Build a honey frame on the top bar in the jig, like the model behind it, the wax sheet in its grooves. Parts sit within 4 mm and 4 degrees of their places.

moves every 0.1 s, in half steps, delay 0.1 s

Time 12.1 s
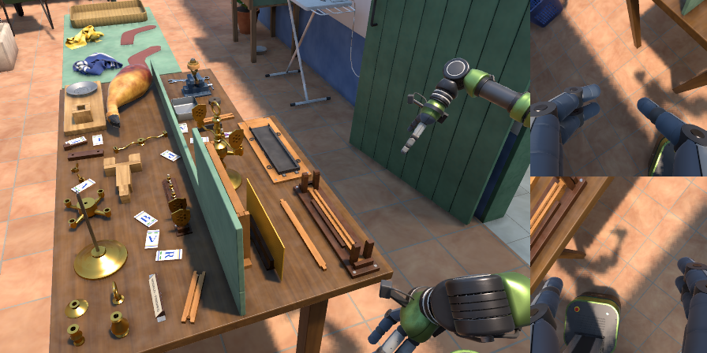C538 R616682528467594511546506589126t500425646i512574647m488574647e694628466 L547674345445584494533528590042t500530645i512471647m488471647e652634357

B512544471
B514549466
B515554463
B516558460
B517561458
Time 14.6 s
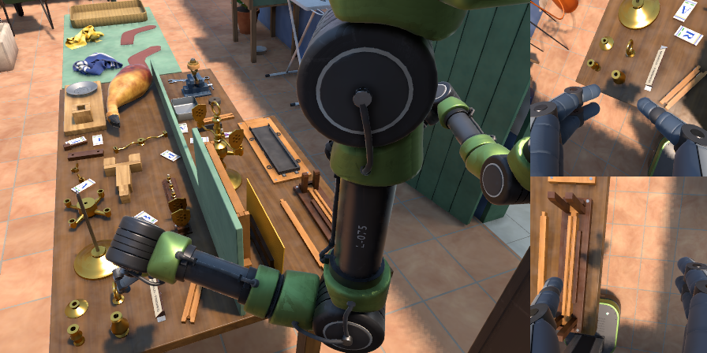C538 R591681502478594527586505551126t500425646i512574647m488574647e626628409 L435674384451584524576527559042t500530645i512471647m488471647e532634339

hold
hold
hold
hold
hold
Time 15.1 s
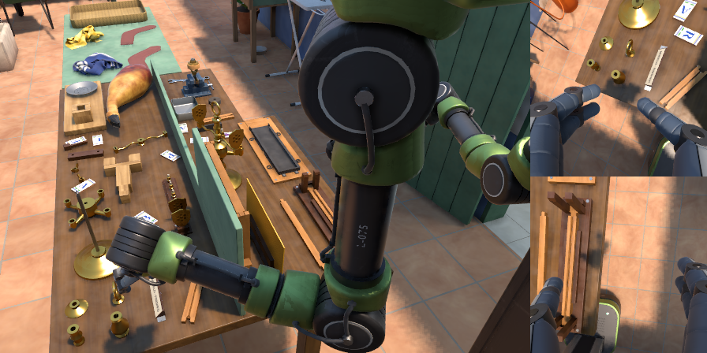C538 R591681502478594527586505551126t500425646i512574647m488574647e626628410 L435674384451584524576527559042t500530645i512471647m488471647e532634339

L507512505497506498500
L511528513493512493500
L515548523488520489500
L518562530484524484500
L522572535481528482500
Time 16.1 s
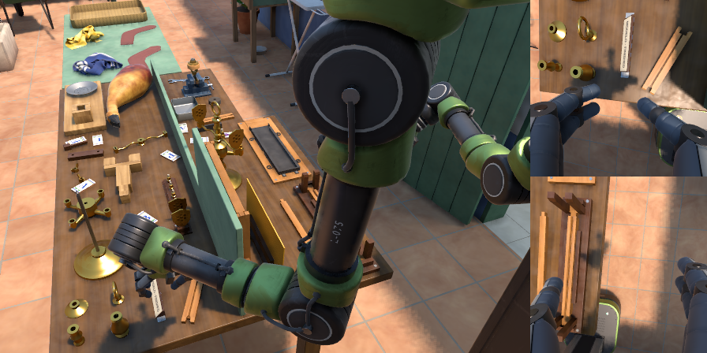C538 R591681502478594527586505551126t500425646i512574647m488574647e626628410 L442696394473595518593521530042t500530645i512471647m488471647e519634343

L529576538479532481500
L529574538481530482500
L530568534481530482500
L528562530483528483500
L523550523485522487500
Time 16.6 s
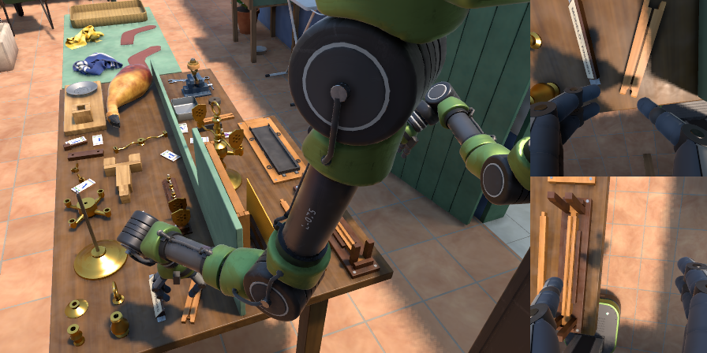C538 R591681502478594527586505551126t500425646i512574647m488574647e626628409 L449713403491599507599509505042t500530645i512471647m488471647e506632352

L516536516490516490500
L510520507
hold
hold
L501498498
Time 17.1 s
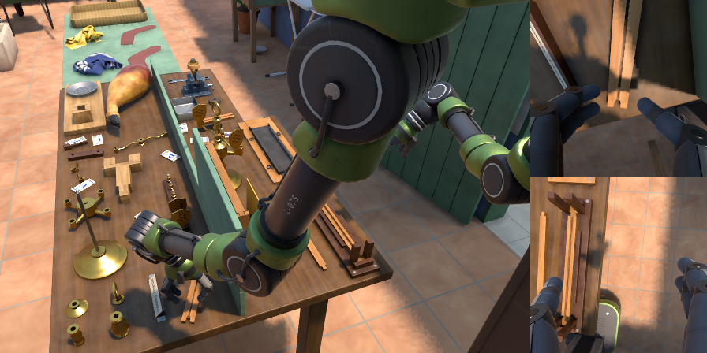C538 R591681502478594527586505551126t500425646i512574647m488574647e626628409 L452721406498600500600502493042t500530645i512471647m488471647e499629360

hold
L500502500
L500520500
L500540500
L500550500
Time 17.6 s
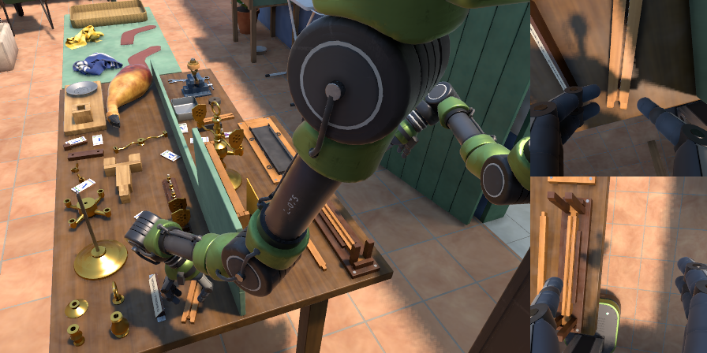C538 R591681502478594527586505551126t500425646i512574647m488574647e626628409 L452721406498600501600502493042t500530645i512471647m488471647e498628360

L501548498
L500540500
L501534498
L501520498
hold
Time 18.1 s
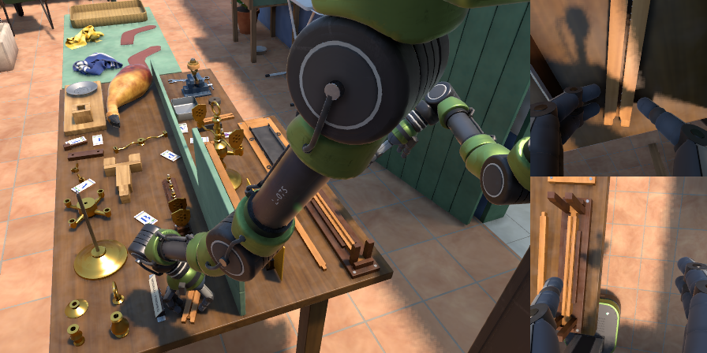C538 R591681502478594527586505551126t500425646i512574647m488574647e626628409 L452732406498600501600502493042t500530645i512471647m488471647e492625365

hold
Lt500496500i500505500m500505500
hold
L501502498t500496501i500505500m500505500
Lt500496500i500505500m500505500
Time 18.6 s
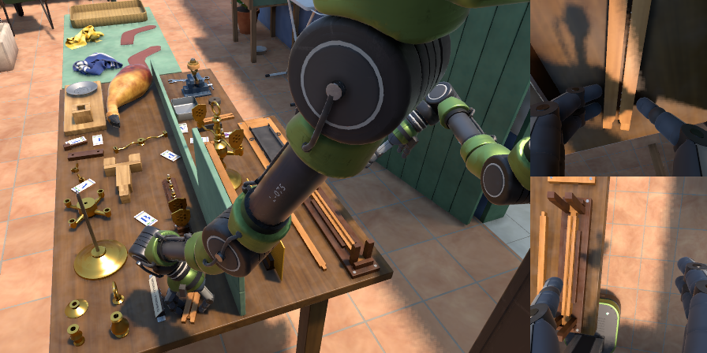C538 R591681502478594527586505551126t500425646i512574647m488574647e626628409 L452733406498600501600502493038t500529645i512474647m488474647e491624366

Lt500495500i500505500m500505500
L500502497499500502500t500495500i500506500m500505500
L498502499t500495500i500506500m500506500
Lt500499500i500501500m500501500
Lt500489496i500507497m500507497
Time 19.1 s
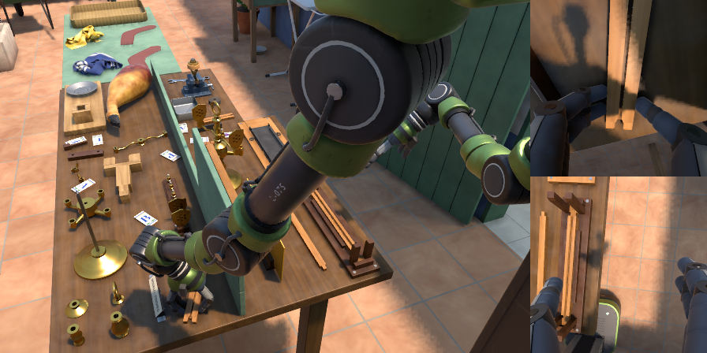C538 R591681502478594527586505551126t500425646i512574647m488574647e626628409 L453732406499600500600501493030t500527646i512480647m488480647e490624366

Lt500479492i500514494m500514494
Lt500473489i500519492m500519492
Lt500475490
Li500519493
hold
Lt500476491
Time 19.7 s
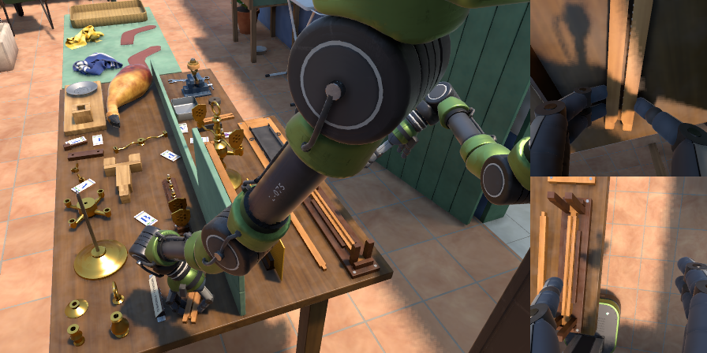C538 R591681502478594527586505551126t500425646i512574647m488574647e626628409 L452733406498600500600502493027t500525644i512481646m488481646e490624366

hold
R504498498t500504500i500496500m500496500 L501496498
R520496497503502502500t500512500i500488500m500488500 L500476500
R542494496508502503500 L499450502503498500500
R572490492512504504500t500511499i500490499m500490499 L498418513509488501500
R596488489515504506500t500511499i500490499m500490499 L495394524518478503500
R612486487518506506500t500511500i500489500m500489500 L492380536523468502500
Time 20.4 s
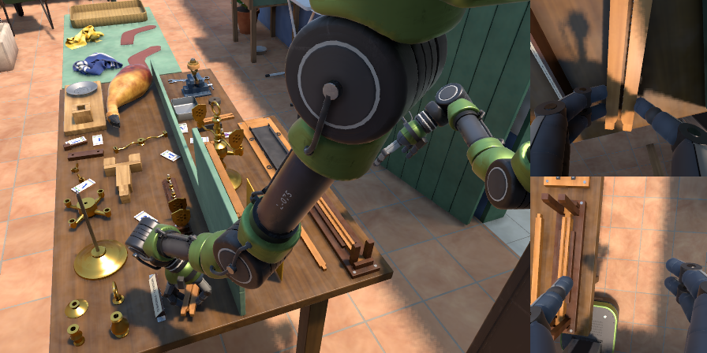C538 R599680502477592532587504550103t500439646i512560647m488560647e628629407 L451724408498600503600502497027t500525644i512481646m488481646e496627362

R617484487520506507500t500512500i500488500m500488500 L491374540526464501500
R619484488520508507500t500513500i500487500m500487500 L490372542528464502500
R617484487518508506500t500512500i500488500m500488500 L491372540529464501500
R611486488519508504500t500512500i500488500m500488500 L492370539529466501500
R601486486518508503500t500512500i500488500m500488500 L495368535527466500500
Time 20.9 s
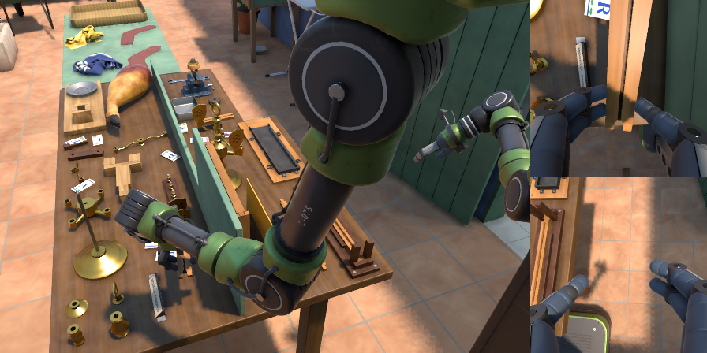C538 R624677500474585546589502546067t500458645i512542647m488542647e633632399 L449697417493598521597502523027t500525644i512481646m488481646e506632353

R582488487515506503500t500502500i500498500m500498500 L500366532527470497500
R559490490510504503500t500511498i500492499m500492499 L505366528525472496500
R533494494t500504500i500495500m500495500 L513368526523476492500
Rt500510498i500492499m500492499 L521370525520480492500
Rt500500501i500498501m500498501 L536374525520484489500
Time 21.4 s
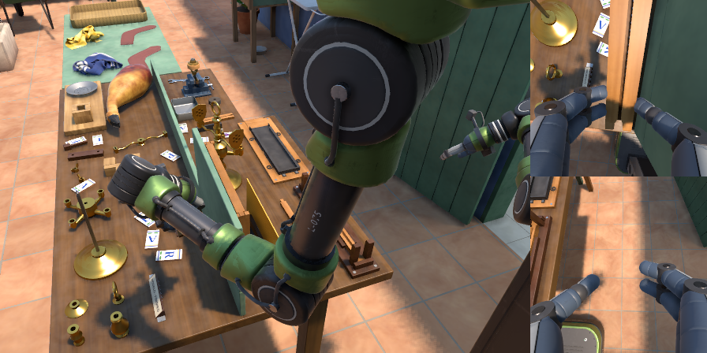C538 R638675498474580554590500543044t500470645i512531646m488531646e636632395 L450668425489593536590493543027t500525644i512481646m488481646e511633350

L551380524517488490500
R501498498 L570390523515494486500
L587402522513498485500
L603426521510502483500
L617454522509504480500
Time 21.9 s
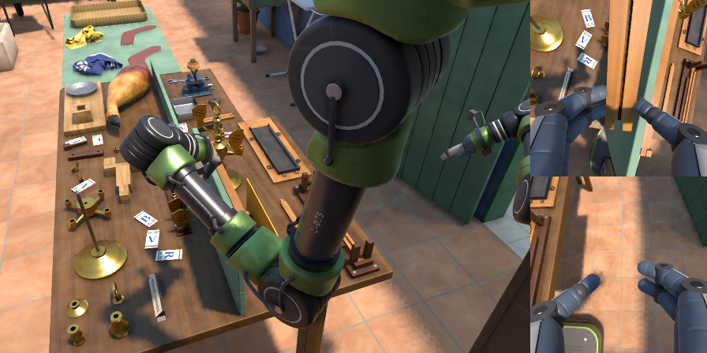C538 R639675498474580554590500543043t500470646i512530647m488530647e636632396 L464643431495589546586480548027t500525644i512481646m488481646e513633349

L625486520508508479500
L628510520506508477500
L627530514505508479500
L623542509503506478500
L620554504504506481500
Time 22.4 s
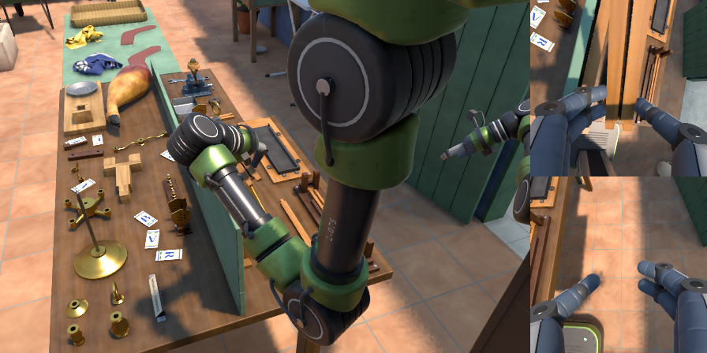C538 R639675498474580554590500543043t500470646i512530647m488530647e636632396 L491643435510586549583466543027t500525644i512481646m488481646e523634342

L616560502504506481500
L612564501504506481500t500477491i500520492m500520492
L603562500503506482500
L583552497502504487500
L560538496503502490500
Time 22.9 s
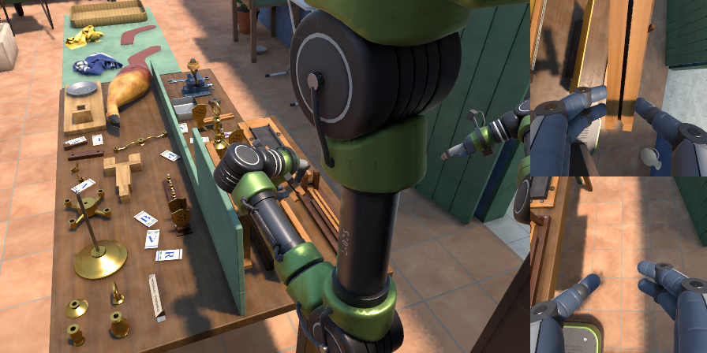C538 R639675498474580554590500543043t500470646i512530647m488530647e636632396 L516656436524583550580454539027t500525644i512481646m488481646e531633329

L532520496
L515508496
hold
hold
hold
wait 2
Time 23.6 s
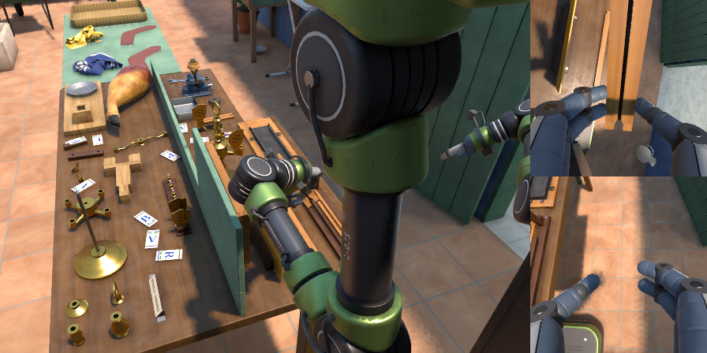C538 R639675498474580554590500543043t500470646i512530647m488530647e636632396 L522660436527582551578450538027t500525644i512481646m488481646e533632325

R499496494
L497500498
hold
hold
L500498497
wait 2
B499496503
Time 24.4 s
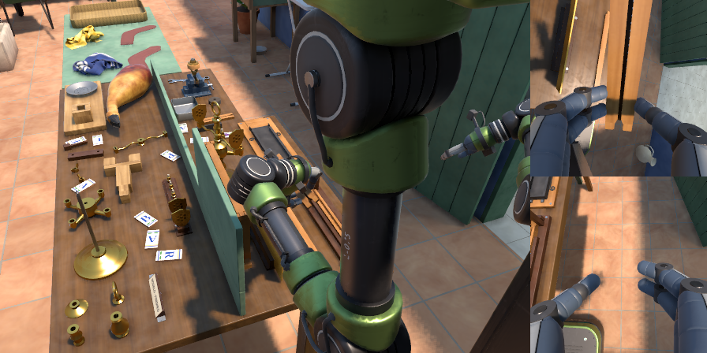C538 R639675498474580554590500543043t500470646i512530647m488530647e636632395 L522660436527582551578450538027t500525644i512481646m488481646e533632325

B498490508
B497482515
B496475520
B495467526
B494461531
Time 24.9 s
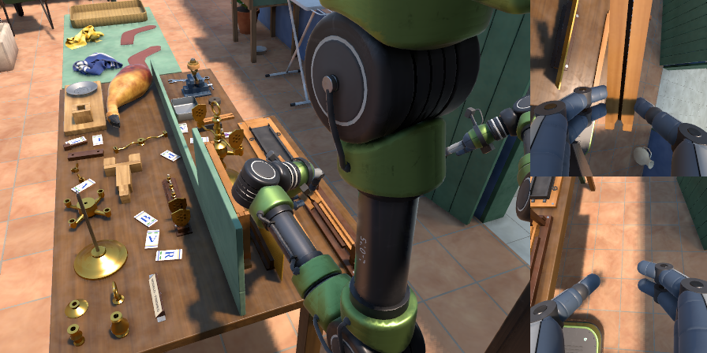C538 R638674501472580553589500546043t500470646i512530647m488530647e640632398 L524660434526582552576450541027t500525644i512481646m488481646e540632324

B493455536
B492450540
B492445544
B492441547
B492438549
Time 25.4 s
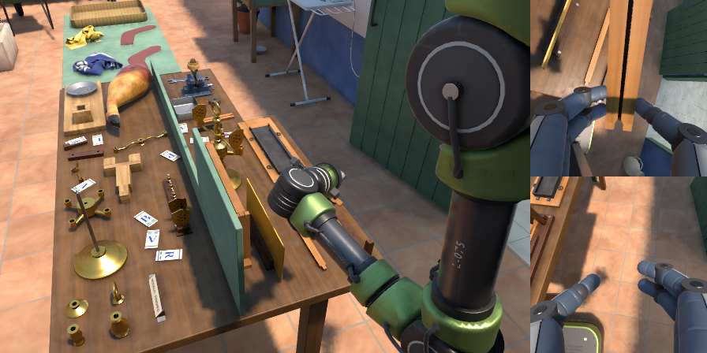C538 R641674512465580549581500558043t500470646i512530647m488530647e656632411 L537660431518582555570450551027t500525644i512481646m488481646e567632324

B491436551
B491435553
B491434553
B491435552
B491436551
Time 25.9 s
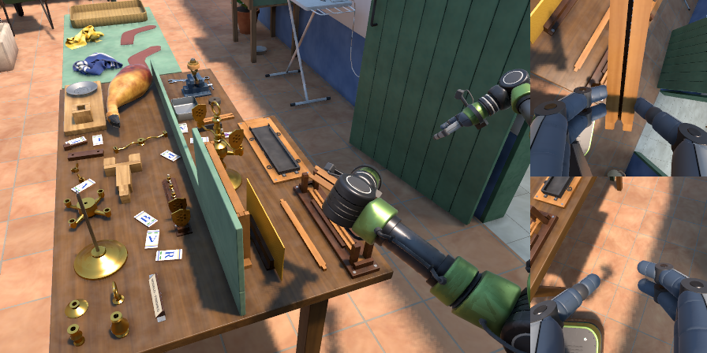C538 R641674529456580541569500573043t500470646i512530647m488530647e675632433 L554660430507582557559450563027t500525644i512481646m488481646e604632330

B492438550
B492441548
B492445545
B492449541
B493454536
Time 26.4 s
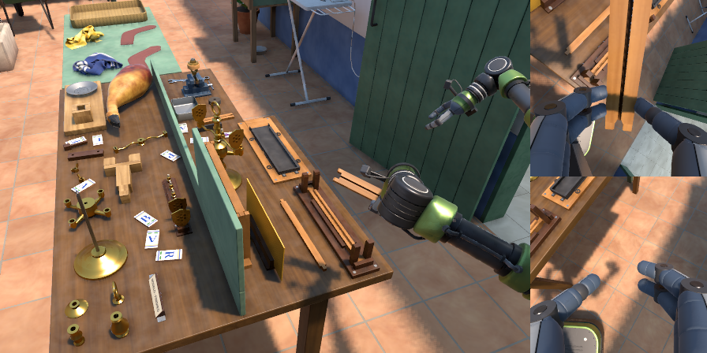C538 R638675545450580533555500584043t500470646i512530647m488530647e688632455 L570660431497582557547451573027t500525644i512481646m488481646e637632341

B494460531
B495467527
R498498496 B496474522
Lt500477492i500521491 B497481515
B498489509
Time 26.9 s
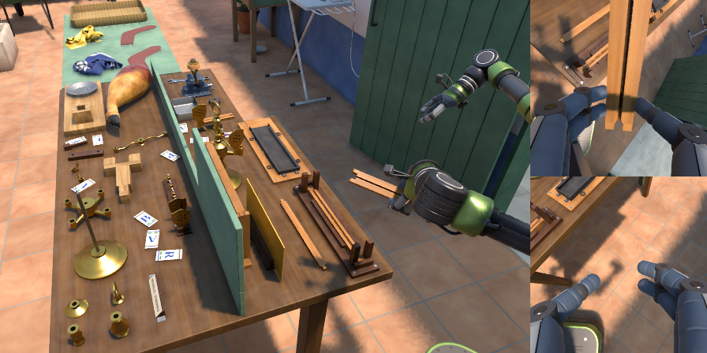C538 R634675554446580527545500589043t500470646i512530647m488530647e694632471 L580660434490582557538451578027t500525644i512481646m488481646e656632352

hold
B500497503
B502494505
B503489509
B504484511
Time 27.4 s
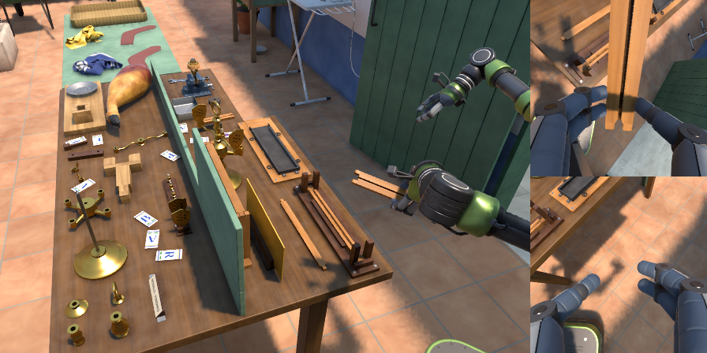C538 R632674555446580526543500590043t500470646i512530647m488530647e695632474 L581660433489582557536450579027t500525644i512481646m488481646e660632354

B505479515
B507475519
B508471522
B508467525
B509464528
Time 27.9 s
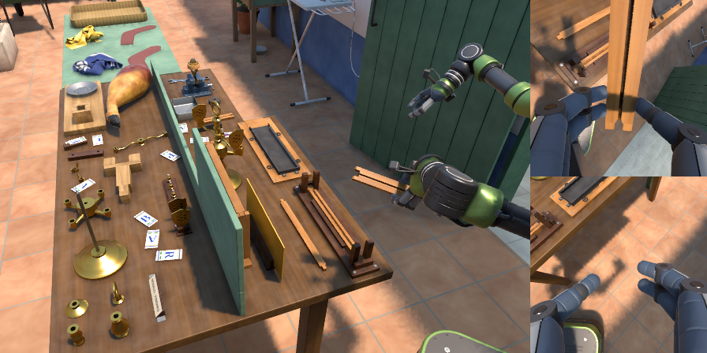C538 R626675563444580522537500593043t500470646i512530647m488530647e694632486 L582660439486582556532450581027t500525644i512481646m488481646e665632364

B511460531
B513457533
B514453536
B514450538
B515447541
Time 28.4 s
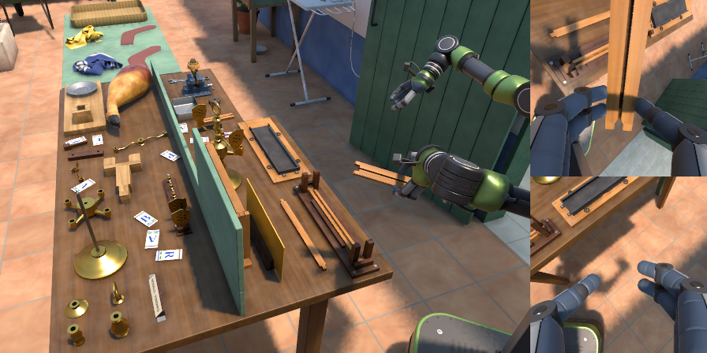C538 R613674576442580516526500597043t500470646i512530647m488530647e689632508 L584660448479582554522450584027t500525644i512481646m488481646e675632383

B516444543
B517442545
B517440546
B518438548
B519436549
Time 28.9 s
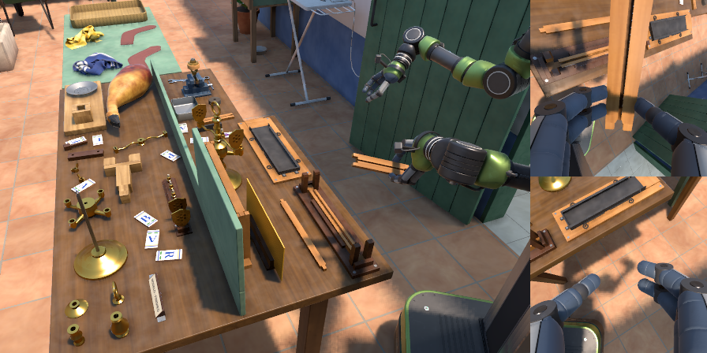C538 R593674592440580506510500599043t500470646i512530647m488530647e678632537 L585660461471582550508450586027t500525644i512481646m488481646e685632412

B520435551
B520434551
B520433552
B520432552
B520432553
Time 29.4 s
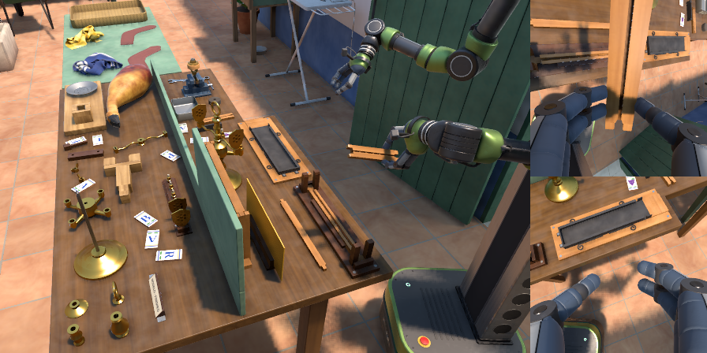C538 R565675607440580495492500600043t500470646i512530647m488530647e660632568 L582660476462582543492450586027t500525644i512481646m488481646e690632446

B520432553
B520432552
B520433552
B520434551
B520435550
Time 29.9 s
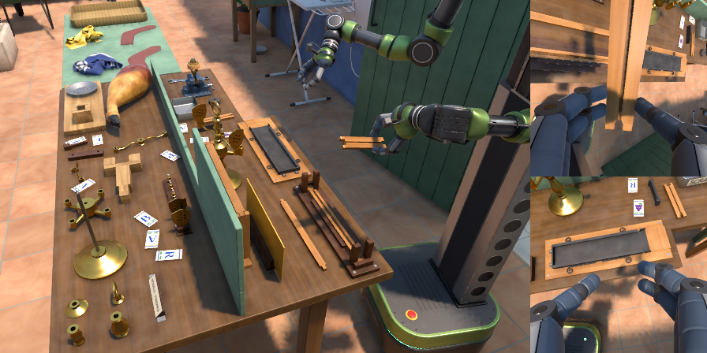C538 R535675616442580483472500596043t500470646i512530647m488530647e636632596 L577660491454582535475450583027t500525644i512481646m488481646e689632483

B519437549
B518439548
B517441546
B516442544
B516445542
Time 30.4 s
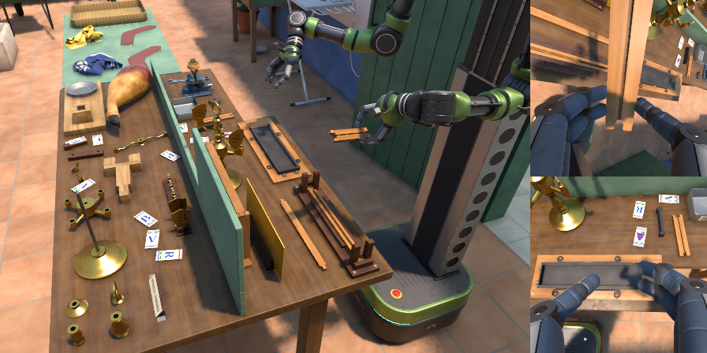C538 R506675619446580473455500590043t500470646i512530647m488530647e608632617 L570660503449582526461451577027t500525644i512481646m488481646e681632515

B515448540
B514451538
L502500497 B513454535
B512458532
B511462530
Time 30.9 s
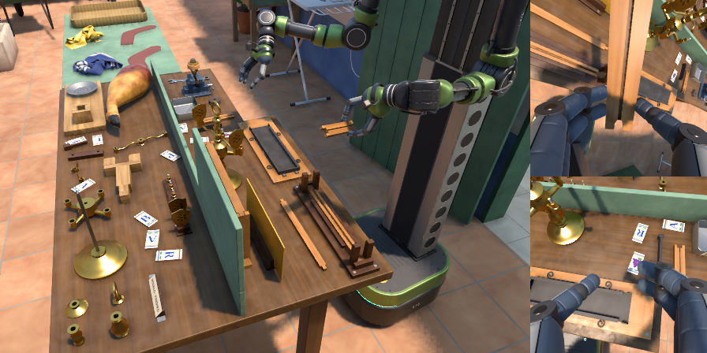C538 R482675617451580466443500582043t500470646i512530647m488530647e584632631 L562660512446582518450451571027t500525644i512481646m488481646e670632540

B509465527
B508469524
B507473521
B506477517
B505481514
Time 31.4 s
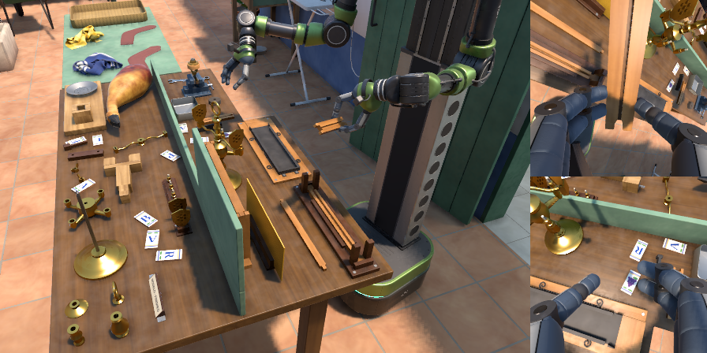C538 R467675614455580461435500576043t500470646i512530647m488530647e567632638 L556660517444582513443451566027t500525644i512481646m488481646e662632556

B504486511
B503491508
B501495504
hold
hold
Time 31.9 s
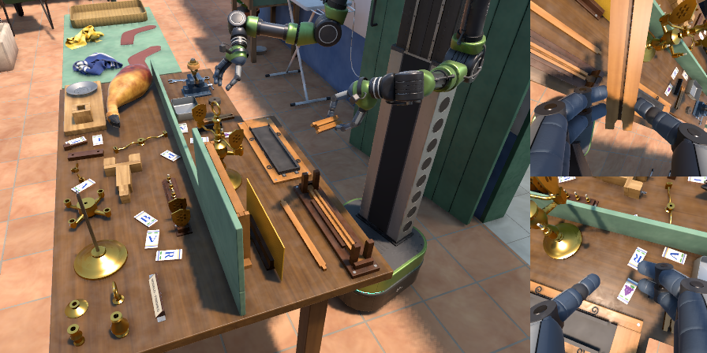C538 R461675613456580459432500574043t500470646i512530647m488530647e560632640 L554660519444582511441451564027t500525644i512481646m488481646e658632562

hold
hold
hold
Lt500478492m500521491
R502508501e500510500 L502508501e500510500
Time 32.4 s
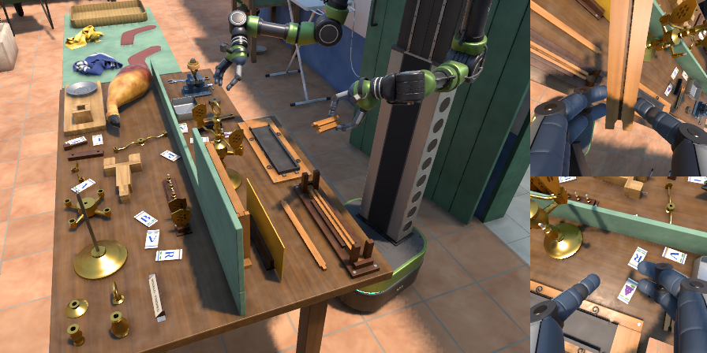C538 R461675612456580459432500574043t500470646i512530647m488530647e560632640 L554660519443582511441450564027t500525644i512481646m488481646e658632562

R503522500e500524500 L504524501e500524500
R504542501e500540500 L504542501e500540500
R503556500e500548500 L503556500e500548500
R503558500e500552500 L503558500e500552500
R502558501e500552500 L502558501e500552500
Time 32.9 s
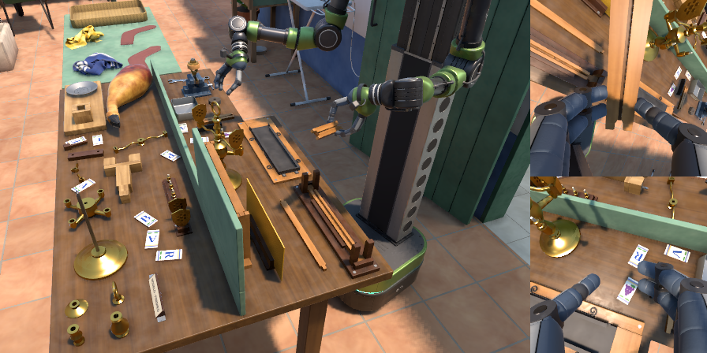C538 R461681613456580459432500574043t500470646i512530647m488530647e560638640 L554666519443582511441450564027t500525644i512481646m488481646e658638562

R502552501e500552500 L502554501e500552500
R503550500e500552500 L502552501e500552500
R503546500e500552500 L503548500e498552499
R503538500e500552500 L503538500e498552499
R503524500e500538500 L503524500e498540499
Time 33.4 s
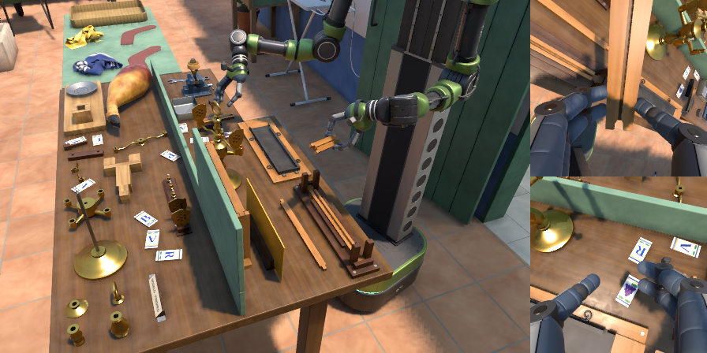C538 R461693612456580459432500574043t500470646i512530647m488530647e560649640 L554679519443582511441450564027t500525644i512481646m488481646e658649562

hold
R502500501
hold
hold
hold
R500508514503504495500 L501500498507498497500
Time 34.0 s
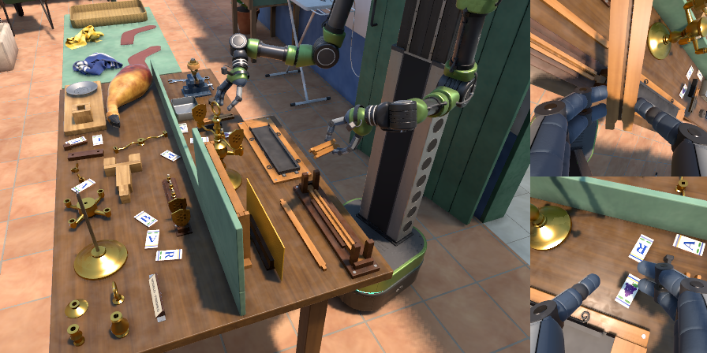C538 R461696613456580459432500574043t500470646i512530647m488530647e560654640 L554682519443582511441450564027t500525644i512481646m488481646e658654562

R495518528508506489500 L499502494515496493500
R490532549513512482500 L497504490525496489500
R487542564517514476500 L495506487532494486500
R486550576521518471500 L493508485538492485500
R485550580522518469500 L493508485540492482500
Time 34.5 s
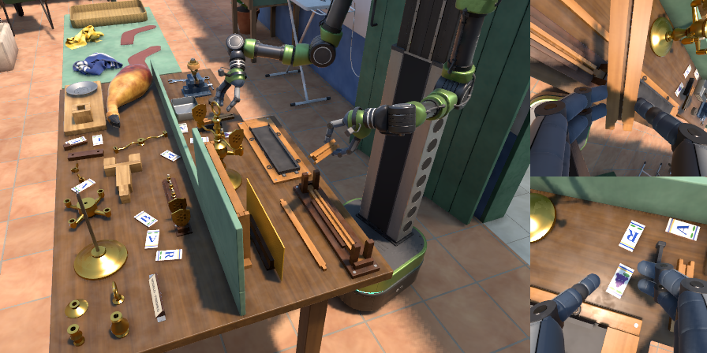C538 R460701620461586467437501578043t500470646i512530647m488530647e556653641 L554682518448583520436446556027t500525644i512481646m488481646e654655558

R487548581522518469500 L496506485542492483500
R489546581522518469500 L496506485540492482500
R491544582522520469500 L496506485540492482500
R494542581522520469500 L496506485540492482500
R496538578521518471500 L496506485540492482500
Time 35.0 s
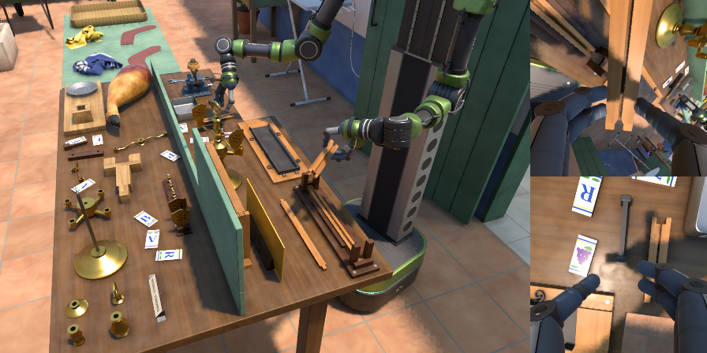C538 R457713638480597486449502586043t500470646i512530647m488530647e543648645 L552684515457580542426442534027t500525644i512481646m488481646e646656550

R499534570520516475500 L494506484540492482500
R500526556517514480500 L494506484540492482500
R501516540513510485500 L496506485540492482500
R504508522 L496506485540492482500
R503502510 L498506486540492482500
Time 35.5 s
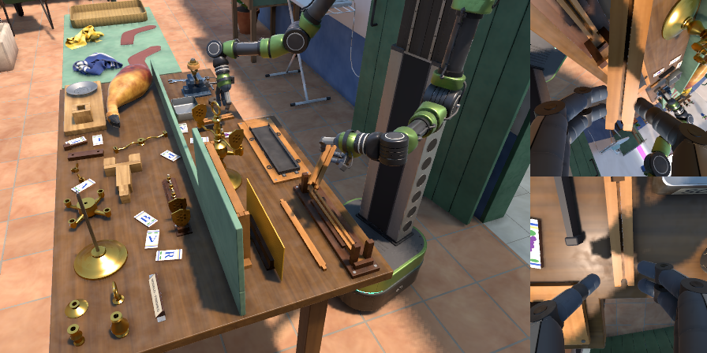C538 R456720652498600500459499591043t500470646i512530647m488530647e532642649 L551685512464569563417446512027t500525644i512481646m488481646e640655542

L498506486540492482500
L498504486539492483500
L498506486540492482500
L496506488540492482500
L495506489540492482500
